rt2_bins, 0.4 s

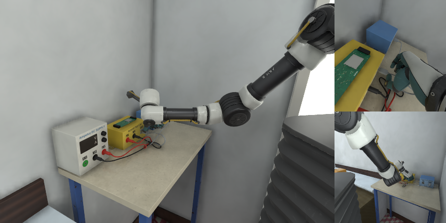R 406 -587 50, 21 -19 -96, -66 -75 0, 11, tips 17 29 106, 18 65 107, 6 43 75, -10 40 66, -22 39 60. Camera 545 250 442, -24 -91 -33, -97 24 4

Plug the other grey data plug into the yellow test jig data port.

0 129 128 117 128 128 128 226 128 128 128 128 128 128 128 128 128 128 128 128 128 128 128
